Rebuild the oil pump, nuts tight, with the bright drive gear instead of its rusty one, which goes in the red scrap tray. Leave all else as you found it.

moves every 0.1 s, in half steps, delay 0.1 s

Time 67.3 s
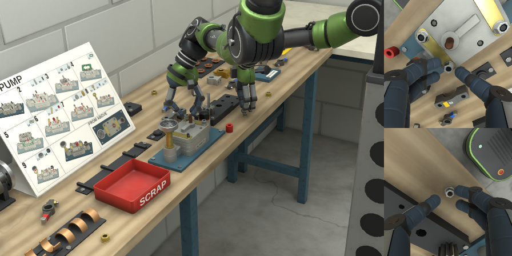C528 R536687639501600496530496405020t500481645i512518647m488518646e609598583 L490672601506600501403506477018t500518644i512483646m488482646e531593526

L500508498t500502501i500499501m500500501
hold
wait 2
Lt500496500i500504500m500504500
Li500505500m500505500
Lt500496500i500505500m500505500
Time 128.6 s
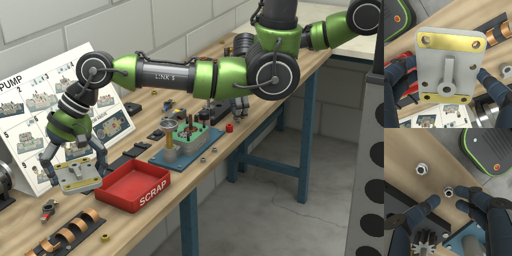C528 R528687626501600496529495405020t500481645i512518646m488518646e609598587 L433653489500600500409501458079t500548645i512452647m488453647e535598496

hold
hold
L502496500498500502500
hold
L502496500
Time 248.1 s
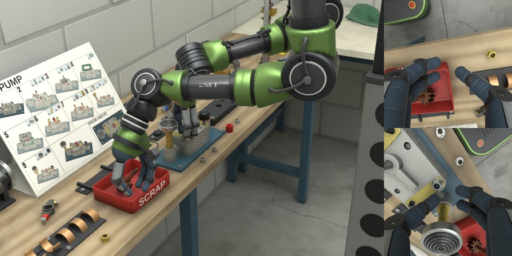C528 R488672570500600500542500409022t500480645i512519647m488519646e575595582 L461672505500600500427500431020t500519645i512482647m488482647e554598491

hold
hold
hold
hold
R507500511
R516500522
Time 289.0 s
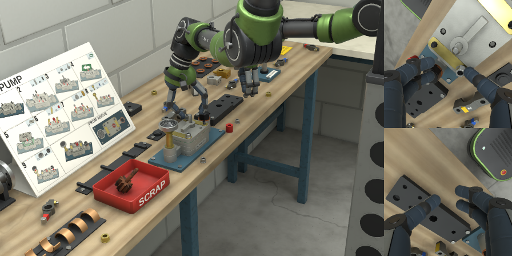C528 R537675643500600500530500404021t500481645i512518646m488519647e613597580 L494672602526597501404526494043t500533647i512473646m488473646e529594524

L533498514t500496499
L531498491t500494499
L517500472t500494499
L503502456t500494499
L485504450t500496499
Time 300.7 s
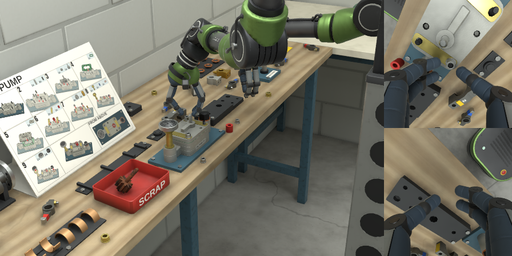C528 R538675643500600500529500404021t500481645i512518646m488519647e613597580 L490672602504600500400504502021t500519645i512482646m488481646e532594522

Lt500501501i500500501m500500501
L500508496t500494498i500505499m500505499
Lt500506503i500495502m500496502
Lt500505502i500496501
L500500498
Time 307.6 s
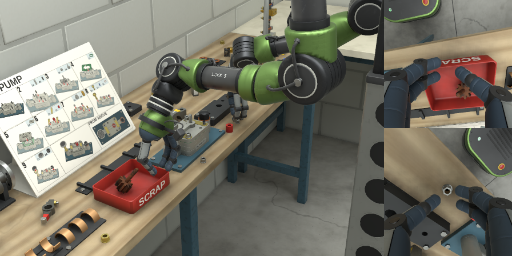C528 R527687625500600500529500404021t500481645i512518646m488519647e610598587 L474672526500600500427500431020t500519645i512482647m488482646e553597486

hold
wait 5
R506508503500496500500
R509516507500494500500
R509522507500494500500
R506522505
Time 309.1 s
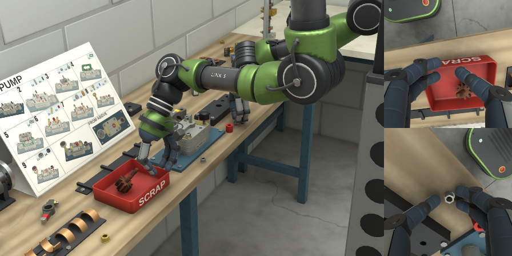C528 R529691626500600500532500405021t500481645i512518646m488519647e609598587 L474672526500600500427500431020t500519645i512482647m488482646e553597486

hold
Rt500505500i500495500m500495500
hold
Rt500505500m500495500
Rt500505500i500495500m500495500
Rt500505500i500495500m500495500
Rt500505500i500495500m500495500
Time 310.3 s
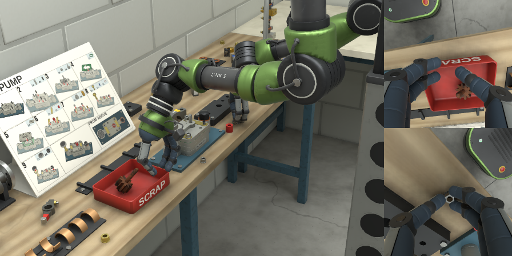C528 R529691626500600500532500405004t500488646i512509647m488508647e609598587 L474672526500600500427500431020t500519645i512482647m488482646e553597486

Rt500512495i500493497m500496497
R502498500t500509497i500495498
R502496500i500494498m500494497
R502490500m500493497
R500484500i500493497
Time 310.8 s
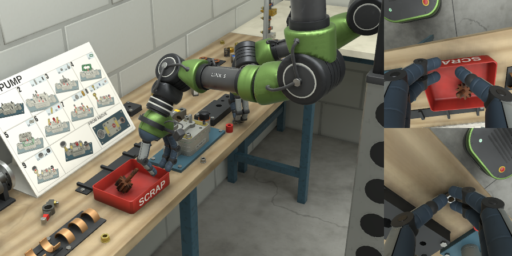C528 R529691626500600500532500405001t500491645i512509647m488509647e609598587 L474672526500600500427500431020t500519645i512482647m488482646e553597486

R500476500t500507497
R500470498m500492497
R502472498
R502480498
hold
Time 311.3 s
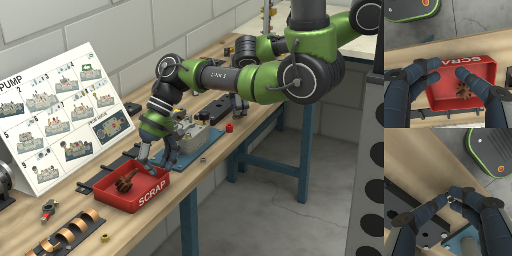C528 R528686626500600500532500405001t500491645i512509647m488509647e611598586 L474672526500600500427500431020t500519645i512482647m488482646e553597486

hold
hold
hold
R491482487500492500500
R479464474500484500500
R457446449498470500500
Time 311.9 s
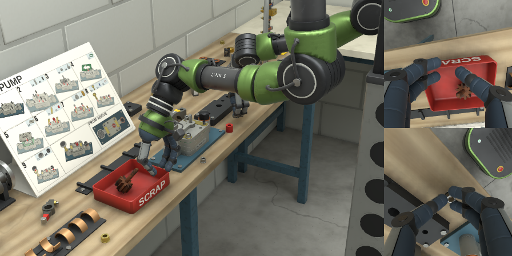C528 R528685626500600500534500406001t500491645i512509647m488509647e611598586 L474672526500600500427500431020t500519645i512482647m488482646e553597486

R441436431498458498500
R429434416496450498500
R422436407496444498500
R418444401496442498500
R415450398496440498500
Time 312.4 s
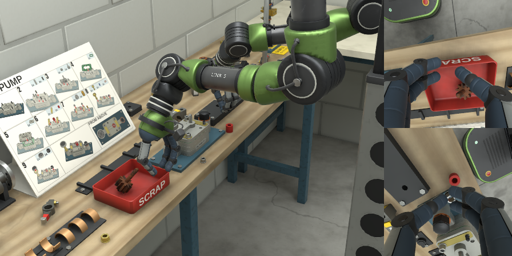C528 R514672610502600499563498422001t500491645i512509647m488509647e608598590 L474672526500600500427500431020t500519645i512482647m488482646e553597486

R422468405496444498500
R431486416496450498500
R454508441496464500500
R474520465
R490518485
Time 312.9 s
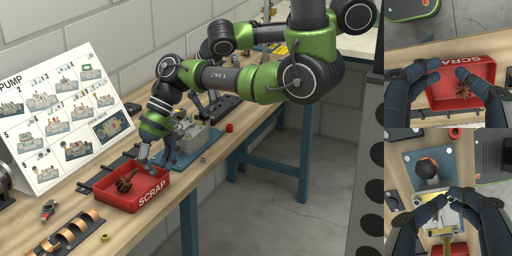C528 R502670595504600498583496444001t500491645i512509647m488509647e599599591 L474672526501600500427500431020t500519645i512482647m488482646e553597486

hold
hold
hold
R502500500
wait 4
R504498500
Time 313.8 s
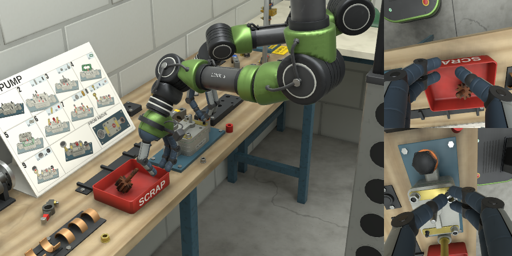C528 R501671595504600498584496445001t500491645i512509647m488509647e599599591 L474672526501600500427500431020t500519645i512482647m488482646e553597486

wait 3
R502502498m500491496
R502504498
R502506498
R502506498
R502508498
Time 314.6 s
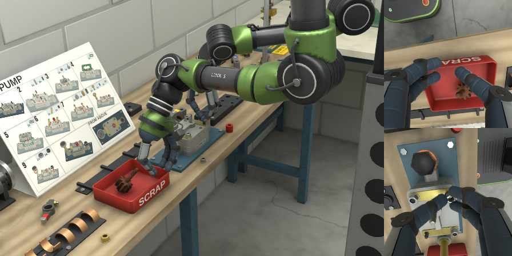C528 R502672594504600497584496445001t500491645i512509647m488509647e599599591 L474672526501600500427500431020t500519645i512482647m488482646e553597486

R502508498
R502508500
R502506500500504500500
R504504500500532500500
R506502501500564500500t500508496m500494497
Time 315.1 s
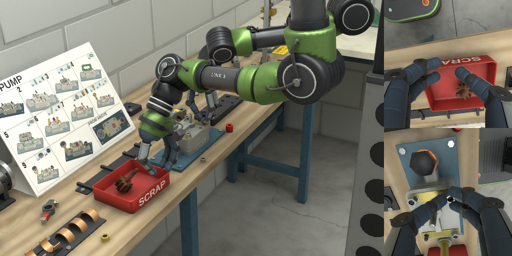C528 R501673594503600497582496443001t500490645i512509646m488508647e598599590 L474672526501600500427500431020t500519645i512482647m488482646e553597486

R506502503500590500500
R506502503500602500500
R506500503500608500500i500495498
R506500503502604500500
R506500501502576500500
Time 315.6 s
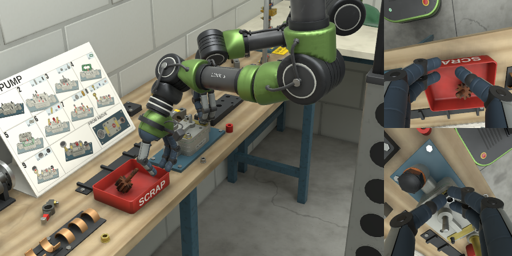C528 R502674595501600495531495405002t500490645i512508646m488509646e591598590 L474672526501600500427500431020t500519645i512482647m488482646e553597486

R504500500502544498500
R504500500
hold
R504500500500502500500
hold
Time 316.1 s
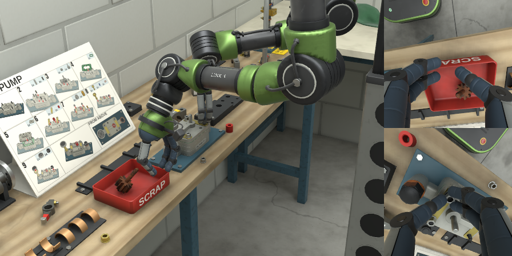C528 R502674595501600495512495401002t500490645i512508646m488509646e588598589 L474672526501600500427500431020t500519645i512482647m488482646e553597486

hold
Rt500507498i500496499m500494498
Rt500502499i500499499m500498499
Rt500499500i500501500m500501500
Rt500498500i500502500m500502500
Rt500497500i500504500m500504500
Rt500496500i500505500m500505500
Rt500493500i500508500m500508500
Rm500507500
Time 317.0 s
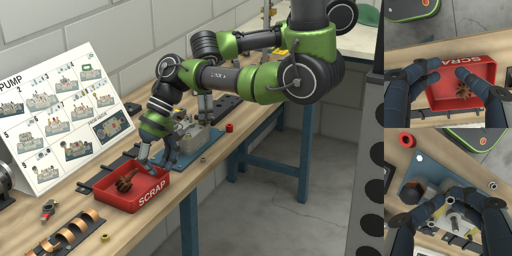C528 R502674595501600495512495401010t500486645i512513646m488514647e588598589 L474672526501600500427500431020t500519645i512482647m488482646e553597486

Rm500504500
Rm500501500
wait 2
R500496498
R497486490502490500500
R492478479504480500500
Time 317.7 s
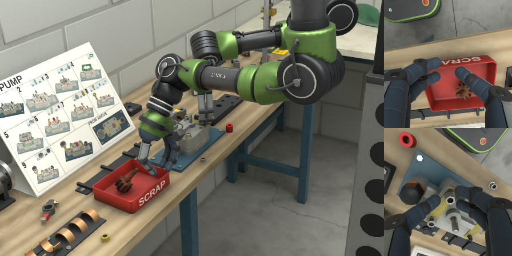C528 R502674595501600495512495401020t500481645i512518646m488519647e588598589 L474672526501600500427500431020t500519645i512482647m488482646e553597486

R488480466508468503500
R486490460508464503500
R489504469506472503500
R494512483
R504512502502492500500
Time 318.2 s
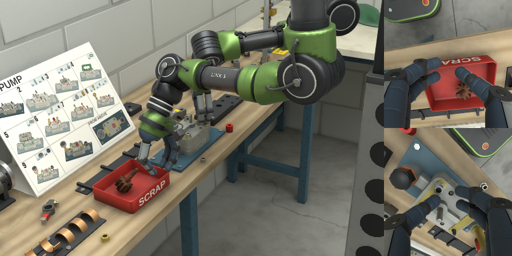C528 R500672589500600500531500405020t500481645i512518646m488518647e588598589 L474672526500600500427500431020t500519645i512482647m488482646e553597486

R514508518
R532504520
R543500513
R551500497
R550502485t500503500
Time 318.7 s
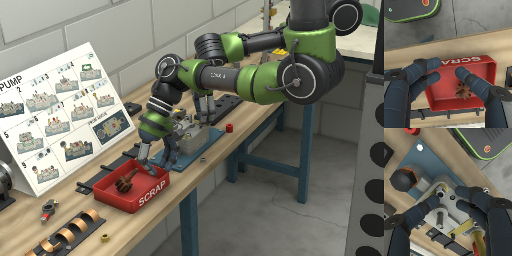C528 R503673591500600500533500406024t500477646i512518646m488518647e593599590 L474672526501600500427501431020t500519645i512482647m488482646e553597486

R531502473t500506499
R507500469t500508499
R481498476t500505499
R463500488t500501500
R457500505t500499500
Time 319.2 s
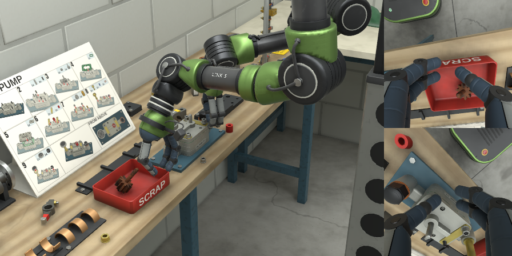C528 R506673587500600500533500406018t500483645i512518646m488518647e593599589 L474672526500600500427500431020t500519645i512482647m488482646e553597486

R460500518t500496500
R477500528t500493501
R497500530t500491502
R524500523t500491503
R543502513
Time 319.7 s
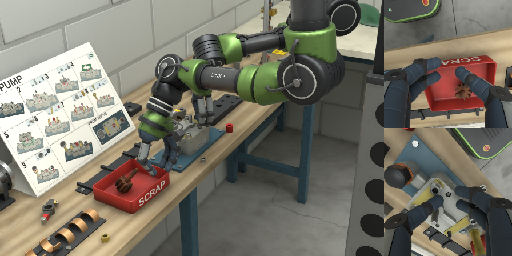C528 R500673590500600500533500406019t500482644i512518646m488518647e590598589 L474672525501600500427501431020t500519645i512482647m488482646e553597486

R551502497
R548502485 L504498500
R531502475t500504499
R509500471t500507499
R482498478t500507499
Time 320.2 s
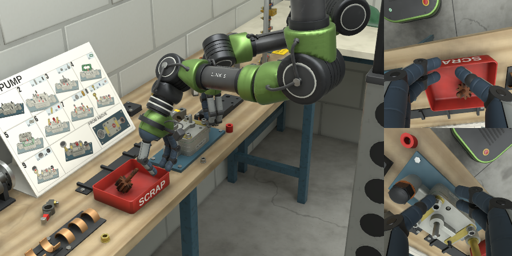C528 R507673590500600500533500405027t500474647i512518646m488518647e596599590 L474672526500600500427500431020t500519645i512482647m488482646e553597486

R463500488t500505499
R455500503t500503499
R454498517t500499500
R475500527t500496501
R497500530t500493502
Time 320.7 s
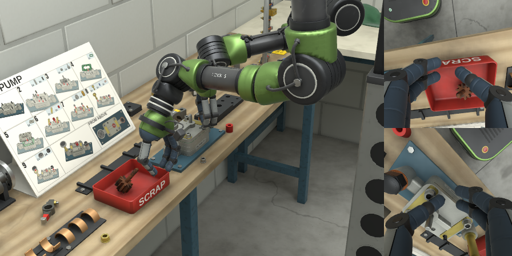C528 R502673587500600500533500405013t500488643i512518646m488518647e590598589 L474672526500600500427500431020t500519645i512482647m488482646e553597486

R524500523t500492502
R543502513t500492502
R550502499t500494502
R552506488
R535508476t500501501
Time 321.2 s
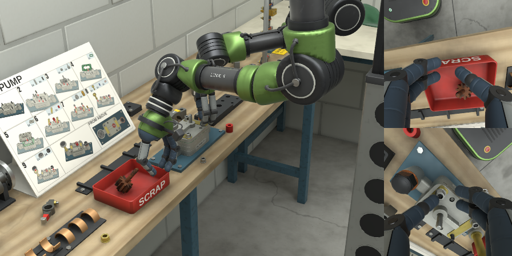C528 R504672591499600501533501406026t500475646i512518646m488518647e595599590 L474672526501600500427500431020t500519645i512482647m488482646e553597486

R511506471t500504500
R482500478t500505499
R463498488t500504499
R453498503t500502499
R452498517
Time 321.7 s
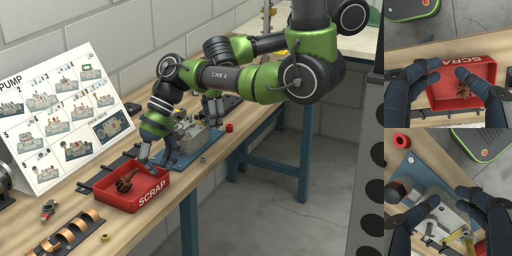C528 R505673587500600500532500405017t500484645i512518646m488518647e592598589 L474672526500600500427500431020t500519645i512482647m488482646e553597486

R473502527
R495502530t500493502
R523500525t500492502
R543500515t500493502
R552500500
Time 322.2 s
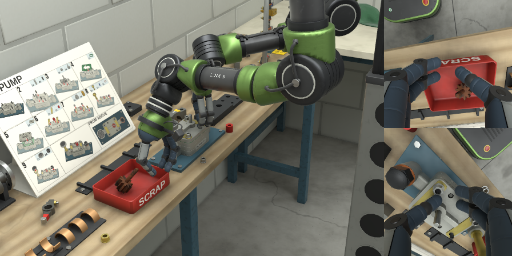C528 R501673591500600500533500406021t500480645i512518646m488518647e591598589 L474672526501600500427501431020t500519645i512482647m488482646e553597486

R552504486t500499501
R533504475t500503500
R509502471t500506499
R480500478t500506499
R463500488t500504499
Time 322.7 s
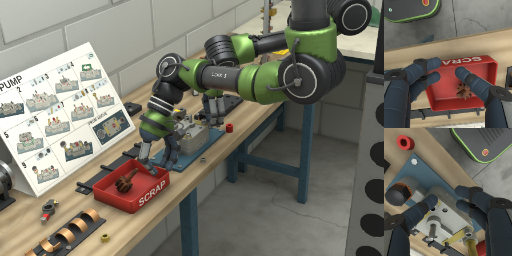C528 R508674588500600500533500406023t500478646i512518646m488518647e595599590 L474672526500600500427500431020t500519645i512482647m488482646e553597486

R453498505
R454498517
R473500527t500495501
R497500530t500492502
R524500523t500492502
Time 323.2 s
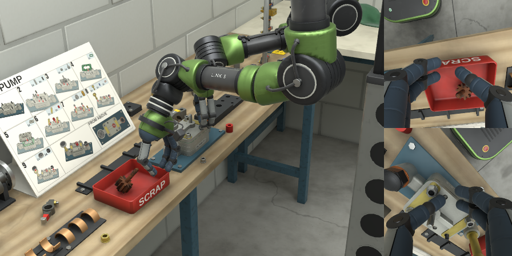C528 R500673589500600500533500406016t500485644i512518646m488518647e589598589 L474672525501600500427501431020t500519645i512482647m488482646e553597486

R543502513t500494501
R551502497t500496501
R550504485
R531502475t500504500
R509500471t500507499
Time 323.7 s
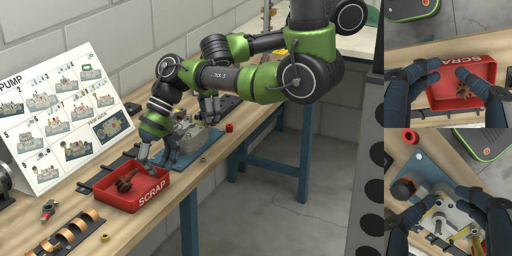C528 R506674591500600500533500406028t500473647i512518646m488518647e595599590 L474672526500600500427500431020t500519645i512482647m488482646e553597486

R482498478t500506499
R463500488t500504499
R454500501
R451498509
R464500512
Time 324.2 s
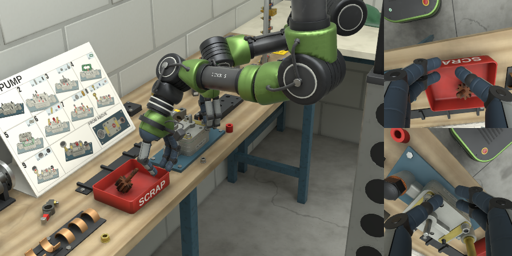C528 R504674587500600500533500405016t500485644i512518646m488518647e592598589 L474672526500600500427500431020t500519645i512482647m488482646e553597486

Rt500494502
hold
hold
hold
hold
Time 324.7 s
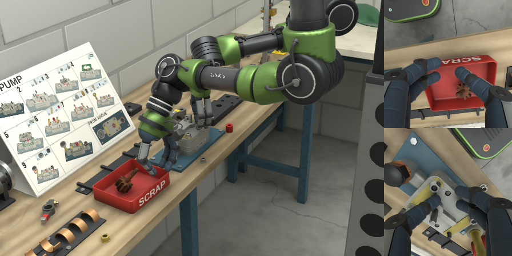C528 R499674589500600500533500405020t500481646i512518646m488518647e588598588 L474672526501600500427500431020t500519645i512482647m488482646e553597486

R509500511
R518500520
R532500522
R543500513
R550502499
